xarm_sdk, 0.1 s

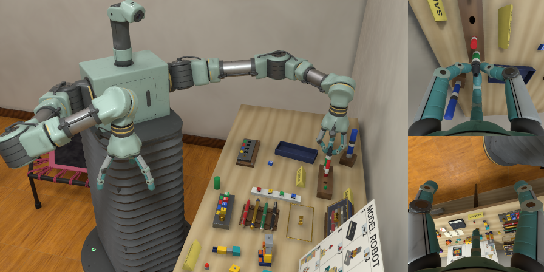R 425 -156 215, 0 0 -100, 0 100 0, 142, tips 0 -82 147, 71 41 147, -71 41 147. L 505 577 115, 0 0 -100, -38 -92 0, 15, tips 0 17 146, 13 -10 146, -11 -3 144. Base. Camera 1360 -449 944, -73 43 -53, 50 87 1
right.set_servo_cartesian([425.2, -155.7, 214.7, -180.0, -0.2, 179.9])
right.set_gripper_position(850)
right.move_thumb(0.0, -81.8, 146.7)
right.move_index(70.7, 40.8, 146.7)
right.move_middle(-70.7, 40.8, 146.7)
left.set_servo_cartesian([504.9, 576.9, 114.6, -179.9, 0.2, -22.3])
left.set_gripper_position(87)
left.move_thumb(0.0, 16.9, 146.4)
left.move_index(13.4, -10.3, 145.6)
left.move_middle(-11.5, -3.2, 144.2)
base.move(0.0, 0.0, 0.0)

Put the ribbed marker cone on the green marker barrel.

right.set_servo_cartesian([425.1, -155.5, 214.9, -180.1, -0.1, 179.9])
left.set_servo_cartesian([504.2, 577.5, 115.4, -179.9, 0.3, 3.7])
left.set_gripper_position(127)
left.move_thumb(0.0, 20.3, 146.6)
left.move_index(15.7, -11.9, 145.7)
left.move_middle(-13.8, -4.9, 144.4)
base.move(-0.1, -0.1, 0.0)
